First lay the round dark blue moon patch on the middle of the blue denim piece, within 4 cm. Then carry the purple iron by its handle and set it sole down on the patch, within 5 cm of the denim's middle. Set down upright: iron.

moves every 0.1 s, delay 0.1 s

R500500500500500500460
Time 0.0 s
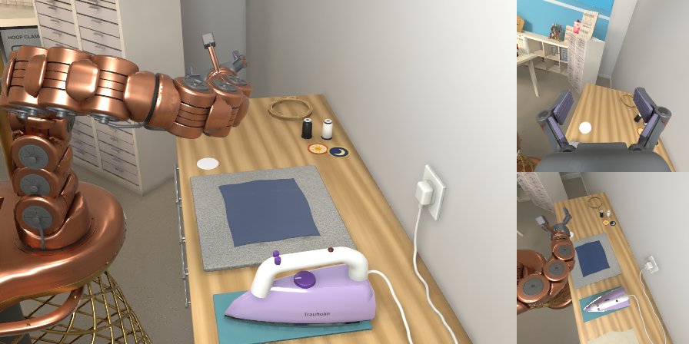C533 R477621548480507598594472521096e442595459

R508506504499504501460
R521515512497510504460
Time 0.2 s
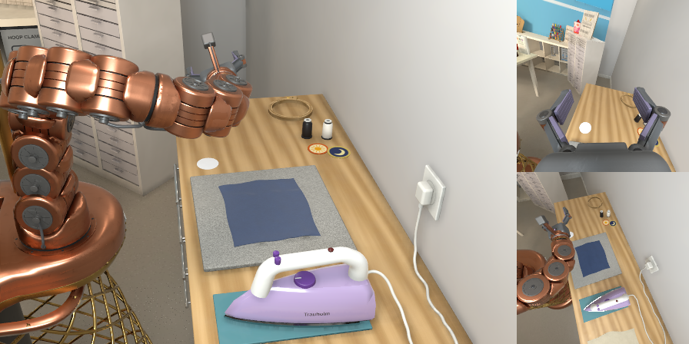C533 R478621548480507598594472521092e442595459

R533523520495515506460
R541529525494520507464
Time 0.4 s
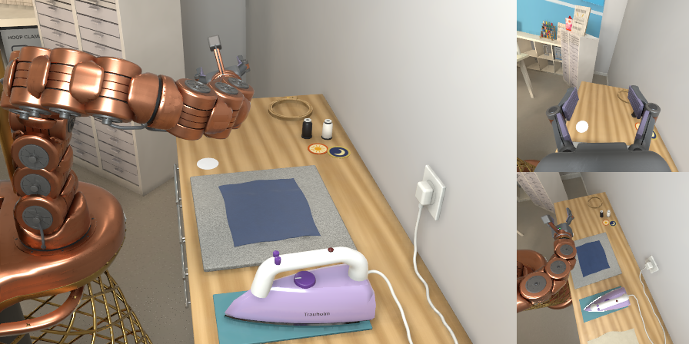C533 R483625552488509599596476513077e443596460

R545533527493523508500
R546535528493524509500
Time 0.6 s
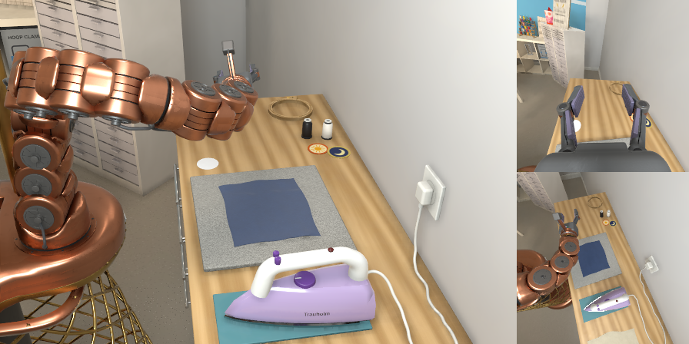C533 R492631557502513599598482500059e446598462

R548535527492524509500
R547535527492524509500
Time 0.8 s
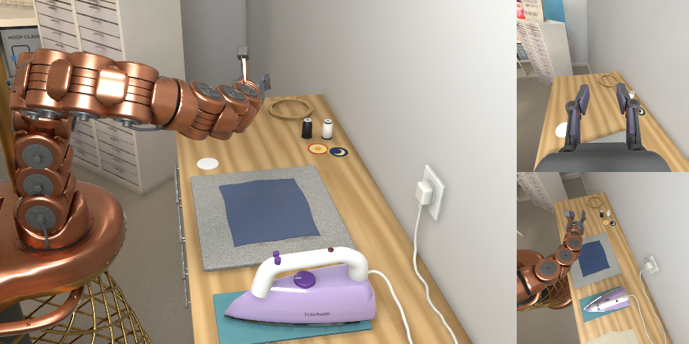C533 R503639563517518597598488485045e449600466

R546534527492525508500
R546534527492525508500
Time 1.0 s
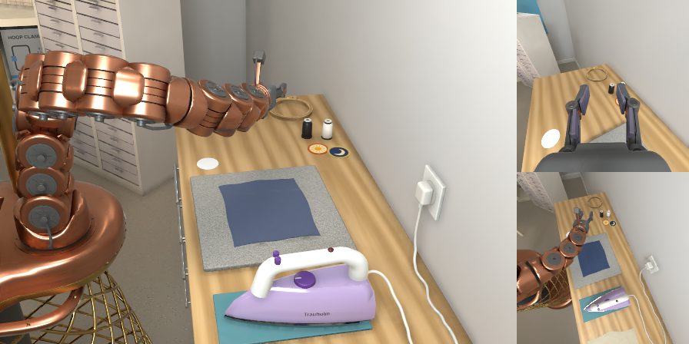C533 R513646569531525592595493469045e454603472

R544532526493524508500
R540530524493522508500
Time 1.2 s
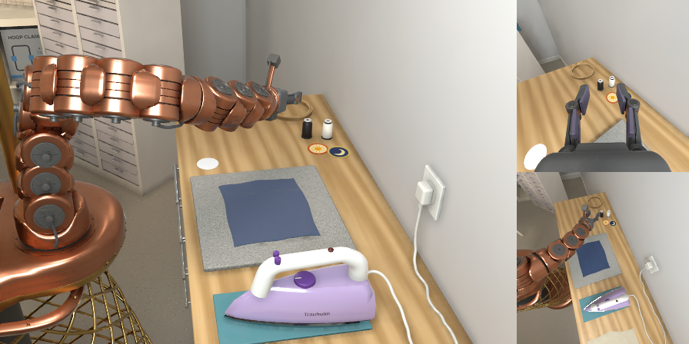C533 R523653575544532584589497454045e458606479

R537529522493521507500
R537532521493521507500
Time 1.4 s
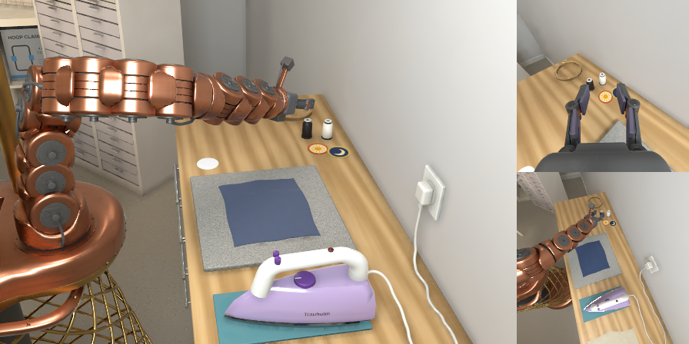C533 R532659580554538575582500442045e462610487

R537535521493522508500e516511556
R536537519493522507500e515503564
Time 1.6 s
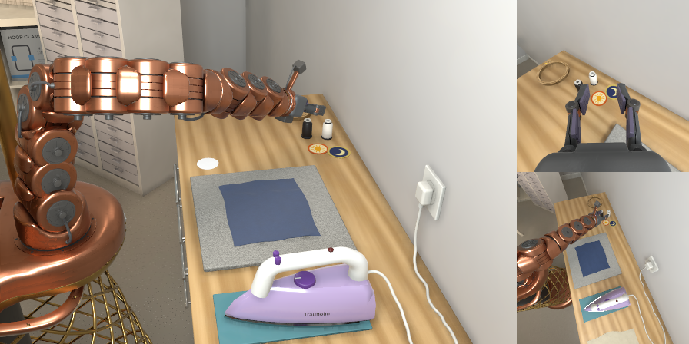C533 R540667584561545565572501431045e466612497

R534537519494522506500
R530539517495519505500
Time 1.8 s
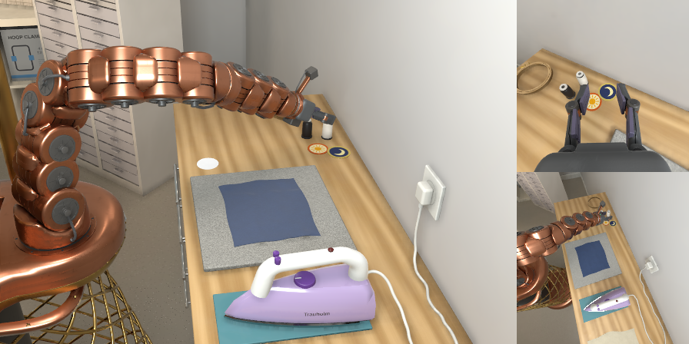C533 R548675588567552553561501421045e470613511

R524541516496514504500
R519538511497508502500
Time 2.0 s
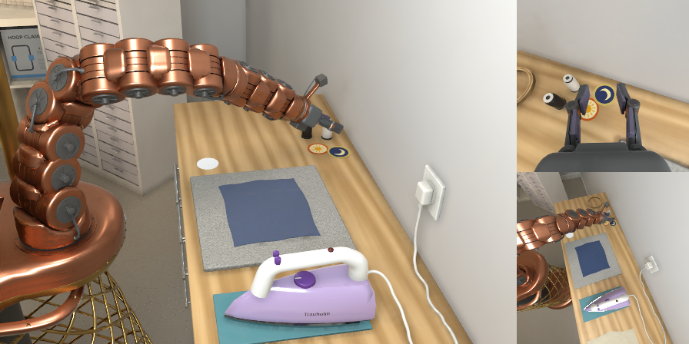C533 R554683592571556543552501414045e473615525

R513530507499504500500
R507518503e503517511
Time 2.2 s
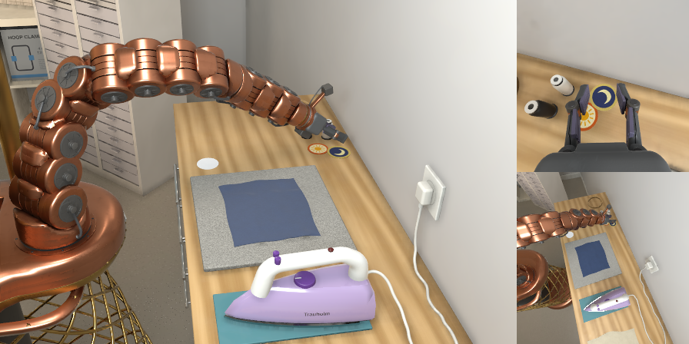C533 R558691594572558539548500412045e476620534

R502509501e502505505
Re500502502
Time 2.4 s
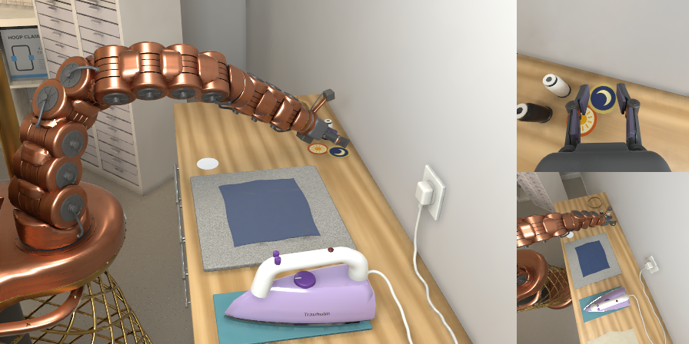C533 R559694595572557539547500412045e476624536

R500500500
hold
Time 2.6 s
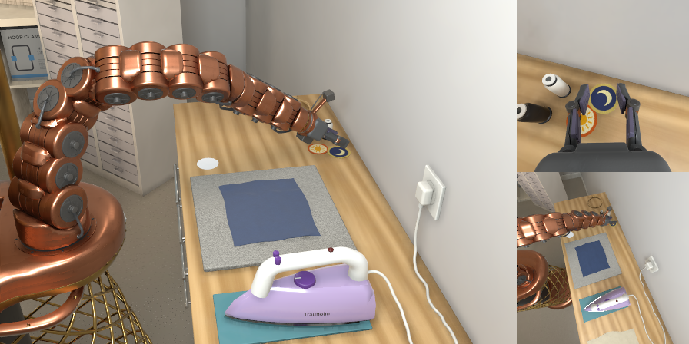C533 R559695595572557539547500412045e476624537

hold
R500500500
R500501500
R501507501
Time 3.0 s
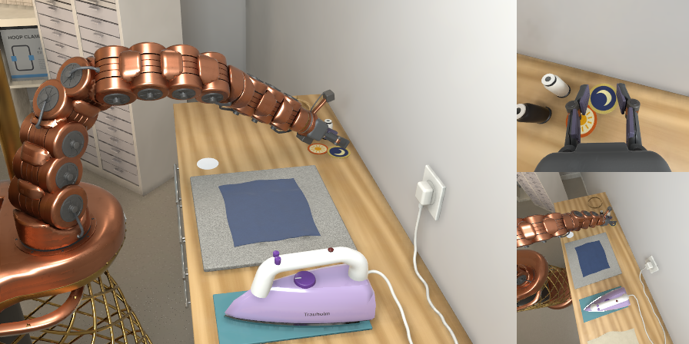C533 R559695595572557539547500412045e476624537

R502513501
R502515501e504509506
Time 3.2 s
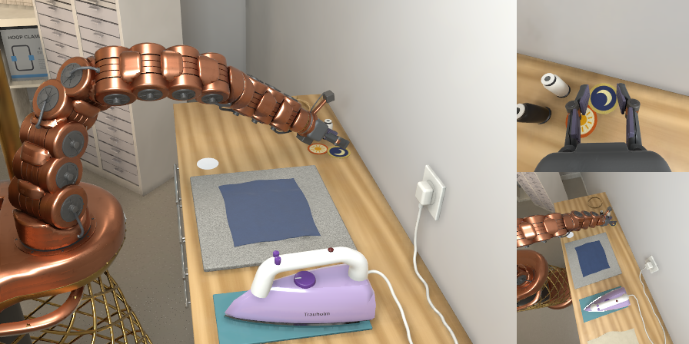C533 R559696595572557539547500412045e476625537

R501513501e503507505
R500511501e502508504
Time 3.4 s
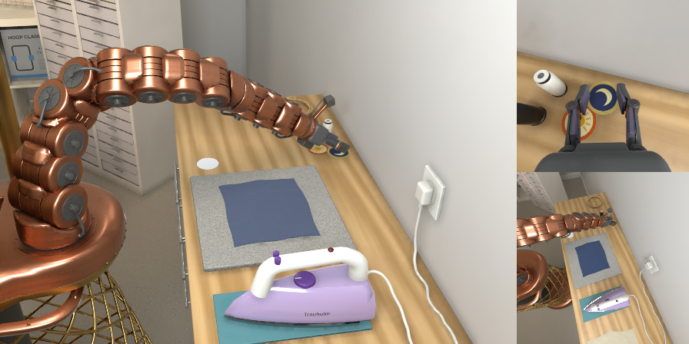C533 R559699595573557538547500412045e477628539

R500507500e500506501
R500505499e500504500
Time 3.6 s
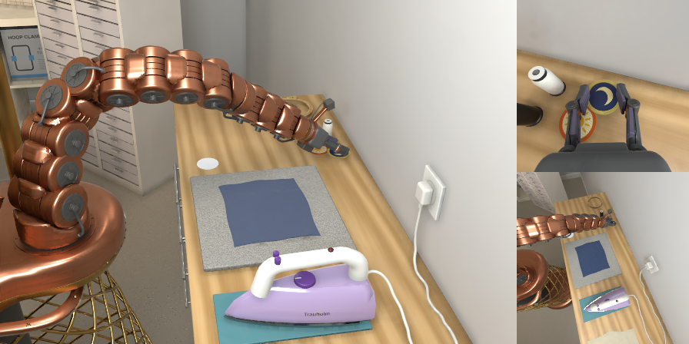C533 R559702596572557539547500412045e477629540

Re501501500
R500503500499500501500
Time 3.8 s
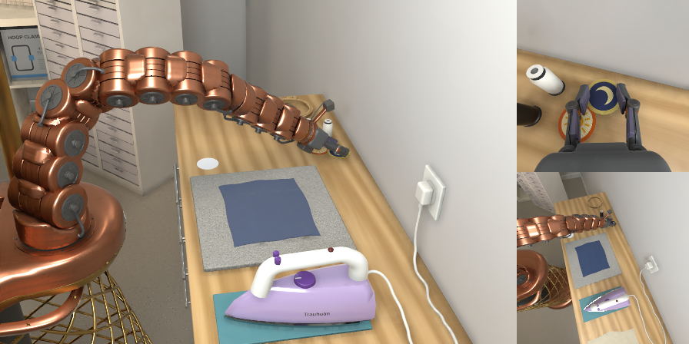C533 R559702595573557539547500412045e477630539

hold
hold
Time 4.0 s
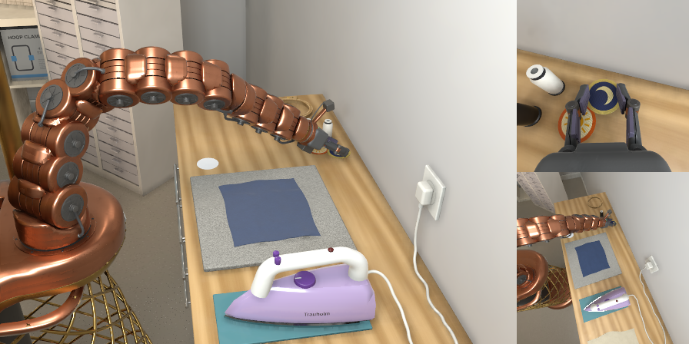C533 R559702596573557539547500412045e478629540

R500504499
R500505500500500500490
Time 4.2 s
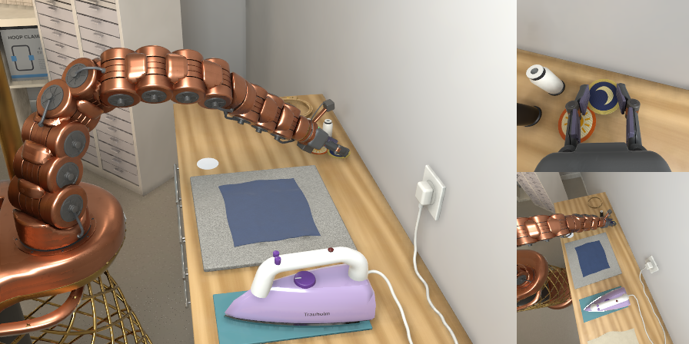C533 R559702596572557538547500412045e478629540

R500505500500500500490
R500505500499500501490
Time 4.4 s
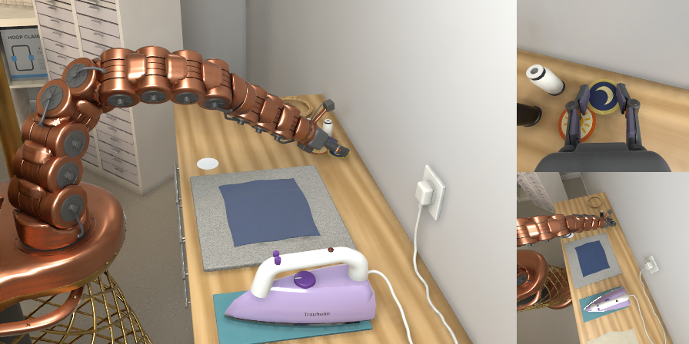C533 R559702596573557539547500412045e478630540

R500505500499500501490
R500505500499500501490
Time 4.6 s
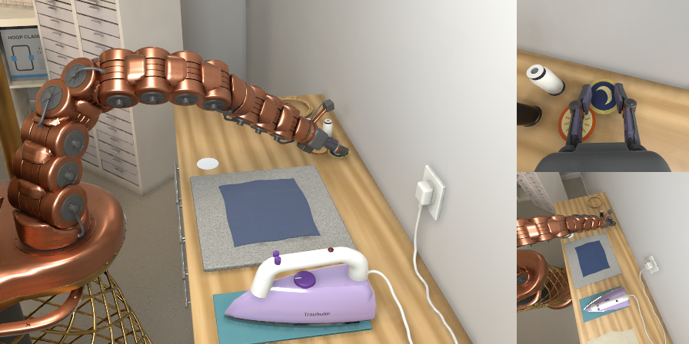C533 R559702595573557539547500412036e478630540

R500505500500500501490
R501506500500500501490
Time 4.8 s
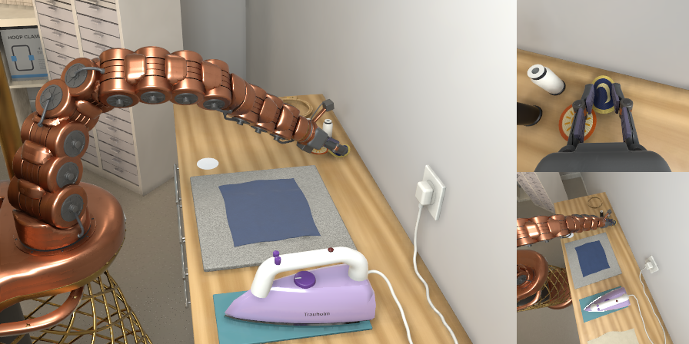C533 R559702596573557539547500412027e478629540

R501506500499500501490
R500506500499500501490
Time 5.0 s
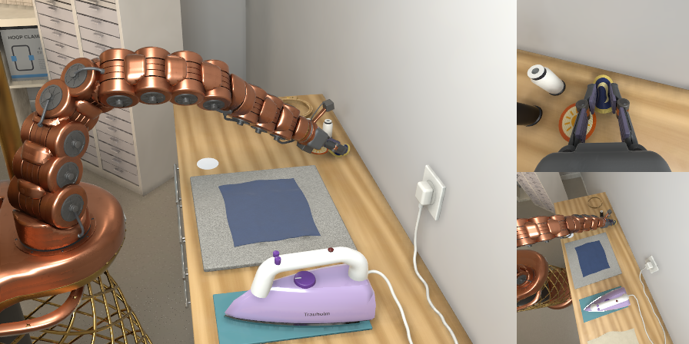C533 R559702595573557539547500412020e477630539

hold
R500504500
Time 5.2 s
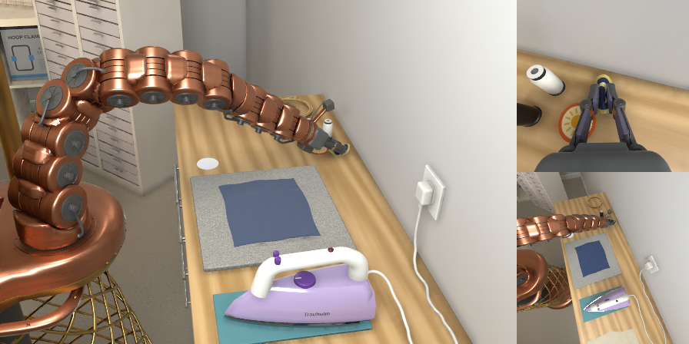C533 R559702595573557539547500412011e478629540

R500499500
R500491500
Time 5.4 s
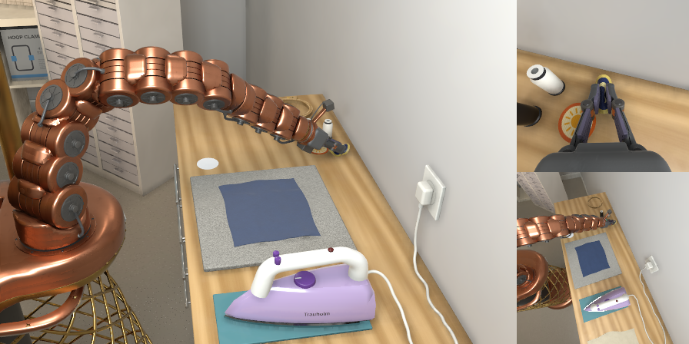C533 R559702595573557539547500412011e477629539

R499481498
R498476496
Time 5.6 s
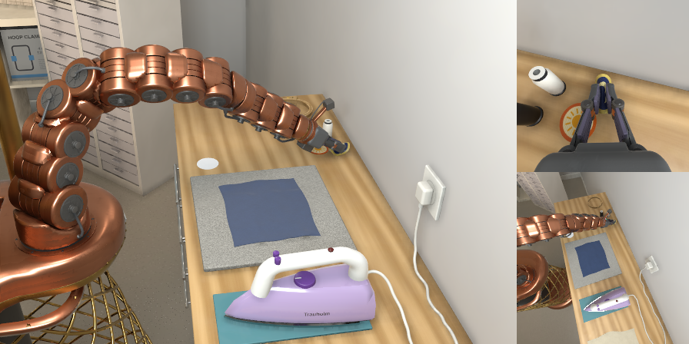C533 R559700596573557538547500412010e478627540

R495478493
R495483492
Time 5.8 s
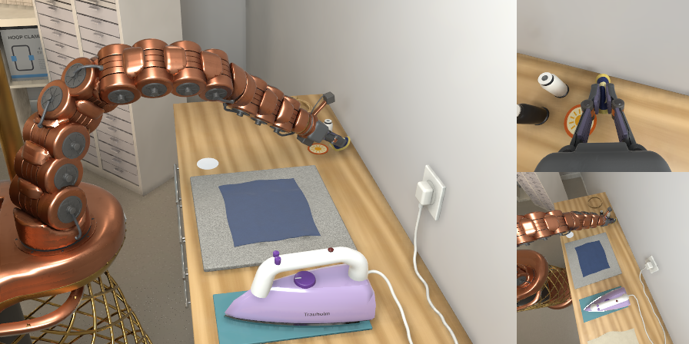C533 R559695595573557538547500412010e478622539

R497490494
hold
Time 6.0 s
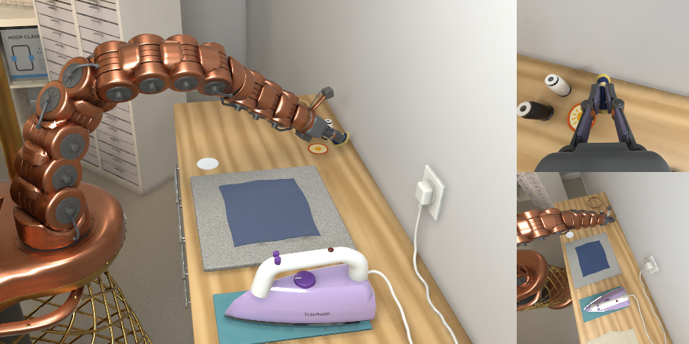C533 R558691593573557538547500412010e477618536

hold
hold
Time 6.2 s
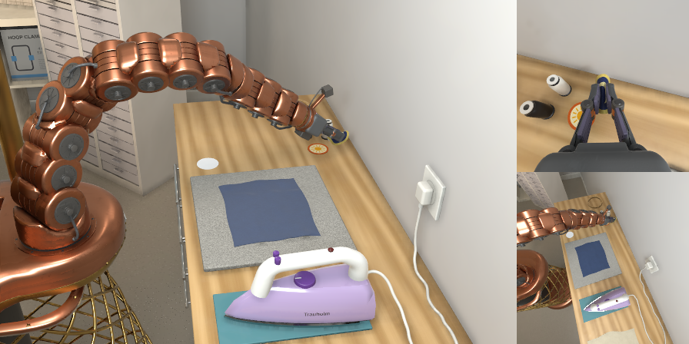C533 R557690593572557538547500412010e477617536

R491495487500506500500
R481490473500512500500
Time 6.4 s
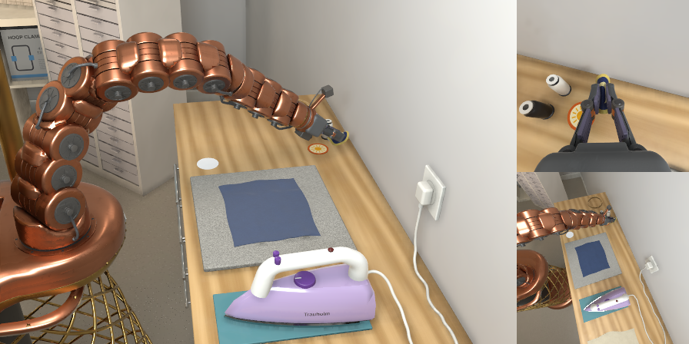C533 R557690592573557537546500411010e477617536

R472487462500517501500
R469488456500520501500
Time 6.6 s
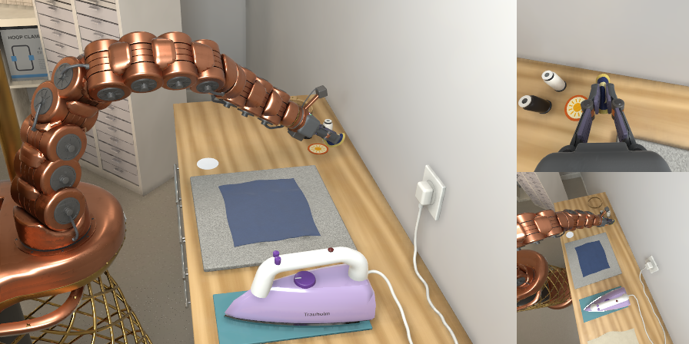C533 R552687585577557530536500407010e474615531

R466491451500522501500
R464496449500522501500e481491480
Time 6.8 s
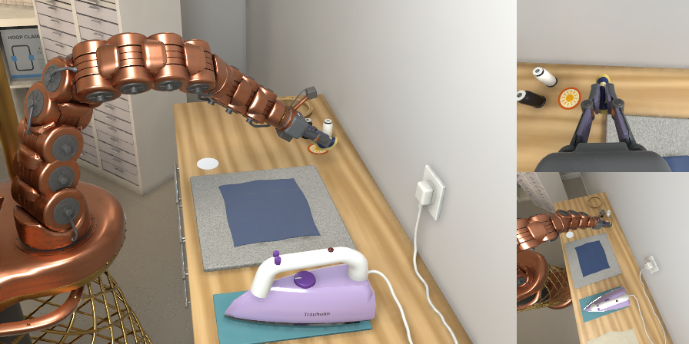C533 R545685575580557519522501402010e469613525

R464500449499523501500e483494485
R464503448499523502500e485494489
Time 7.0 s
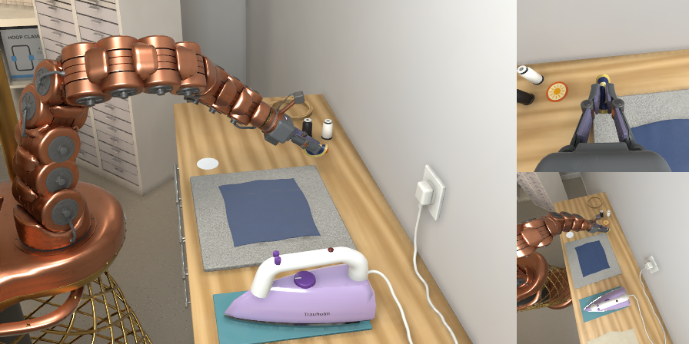C533 R537684564582557506506501400010e465611519

R464502448499523502500e485493491
R464503448499524501500e486494494
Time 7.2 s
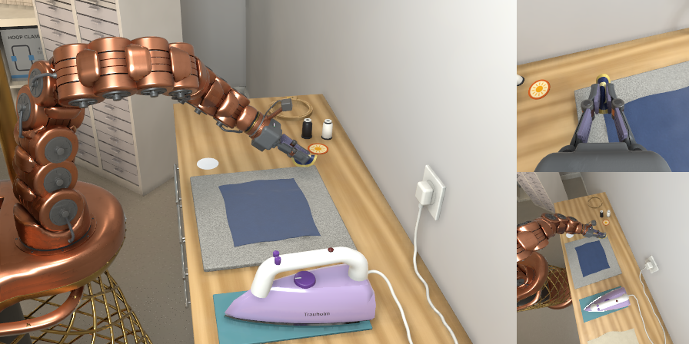C533 R529685553581558493491502400010e462610516

R464505448499524501500e489496496
R465507450499523501500e491495499
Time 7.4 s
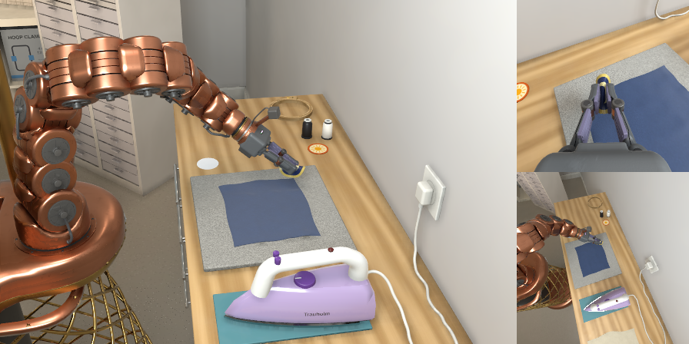C533 R521686542579558480474501403010e458609514

R469514456499521501500e497504500
R475520465499517501500e503515498
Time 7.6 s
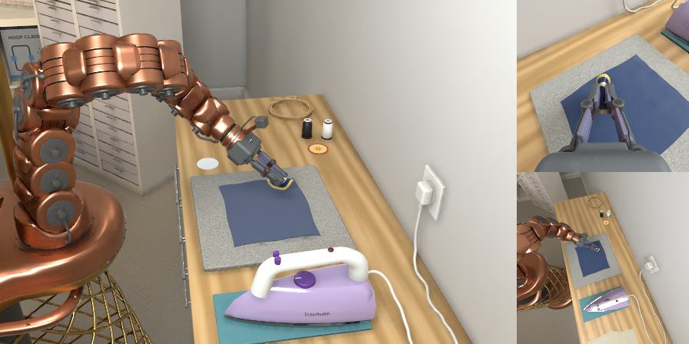C533 R513688532574559468460501408010e456608512

R484521477499511501500e506517497
R491518488e505505510
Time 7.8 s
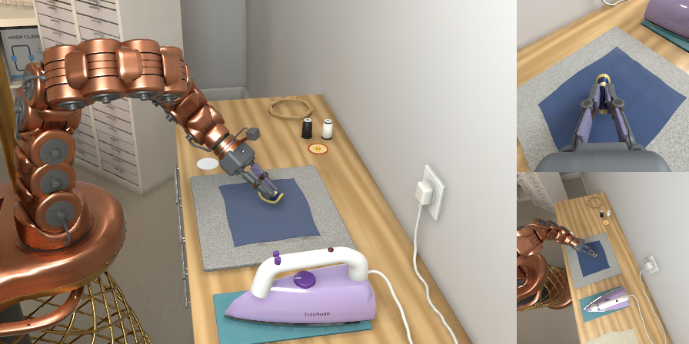C533 R509692525570559460450501413010e456611511

R495515494e502494520
R497510497e501495517
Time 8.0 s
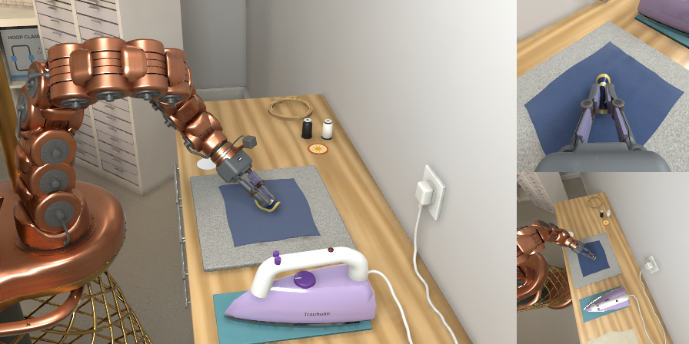C533 R507696523570559459449500414010e458612513

R499505499500501501535e501498507
Re501500502
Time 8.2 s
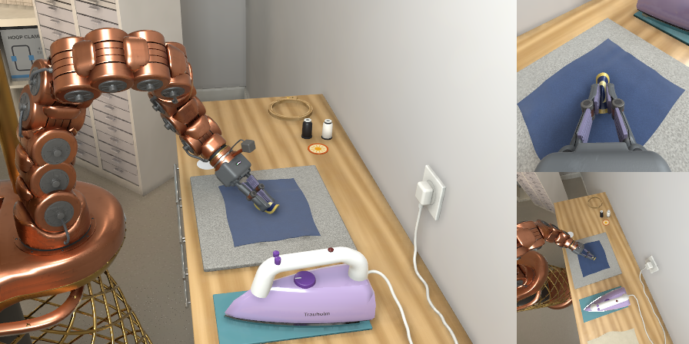C533 R507698523569558458448500414010e458611517

hold
hold
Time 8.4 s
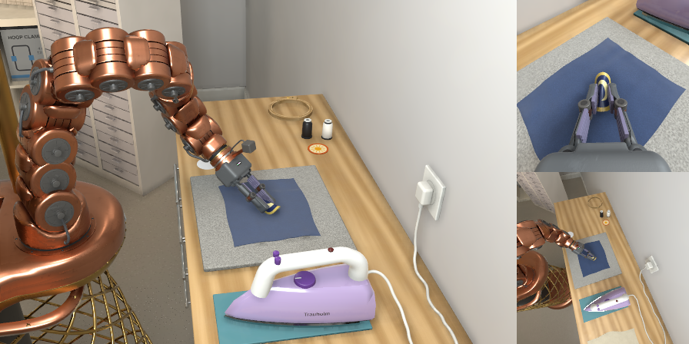C533 R507698523569559458448500415021e458611517

hold
hold
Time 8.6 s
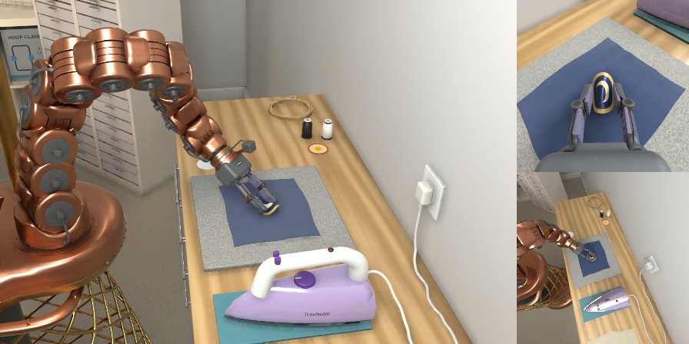C533 R507698523569559458448500415038e458611517

hold
hold
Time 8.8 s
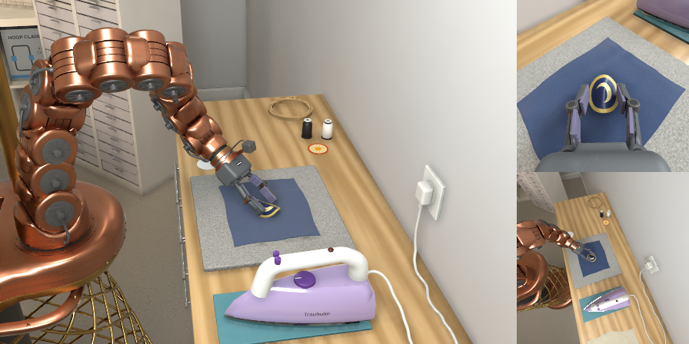C533 R507698523569559458448500415045e458611517

hold
hold
R500488498
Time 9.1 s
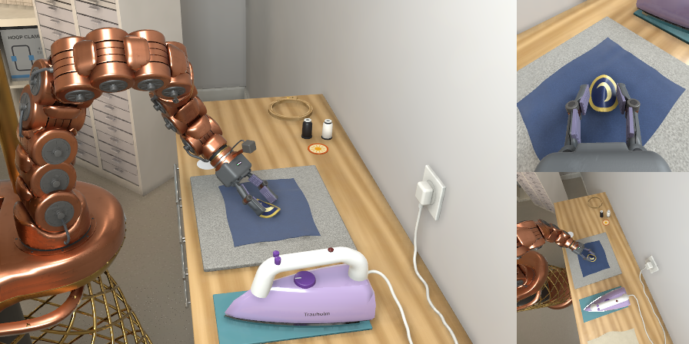C533 R507698523569559458448500415045e458611517

R501475494500499500500
R502466484496497503500
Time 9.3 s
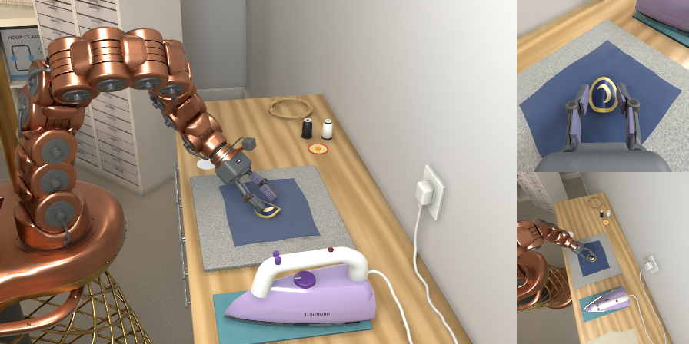C533 R507694522569559458448500415045e457610516

R503463473491495507500e477464481
R504465461487492511500e476463480
